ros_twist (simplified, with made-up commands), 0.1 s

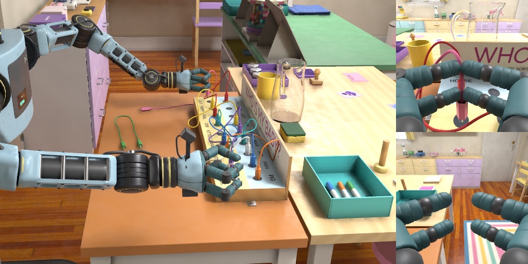R 642 -458 226, 100 0 0, 0 -100 1, 19, tips 19 -18 109, 19 18 109, -19 18 109, -19 -18 109. L 687 382 124, 100 0 -1, 0 -100 0, 0, tips 19 6 109, 19 -8 109, -19 -8 109, -19 8 109. Base. Camera 461 -1283 696, 9 90 -42, 100 -9 2

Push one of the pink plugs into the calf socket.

right_twist: {linear: {x: 0.000, y: 0.000, z: 0.000}, angular: {x: 0.00, y: 0.00, z: 0.00}}
right_gripper: {position: 0.019}
right_thumb: {thumb_x: 0.000, thumb_y: 0.000, thumb_z: 0.000}
right_index: {index_x: 0.000, index_y: 0.000, index_z: 0.000}
right_middle: {middle_x: 0.000, middle_y: 0.000, middle_z: 0.000}
right_ring: {ring_x: 0.000, ring_y: 0.000, ring_z: 0.000}
left_twist: {linear: {x: 0.028, y: 0.007, z: -0.030}, angular: {x: 0.00, y: 0.00, z: 0.00}}
left_gripper: {position: 0.000}
left_thumb: {thumb_x: 0.000, thumb_y: 0.000, thumb_z: 0.000}
left_index: {index_x: 0.000, index_y: 0.000, index_z: 0.000}
left_middle: {middle_x: 0.000, middle_y: 0.000, middle_z: 0.000}
left_ring: {ring_x: 0.000, ring_y: 0.000, ring_z: 0.000}
cmd_vel: {linear: {x: 0.000, y: 0.000}, angular: {z: 0.00}}
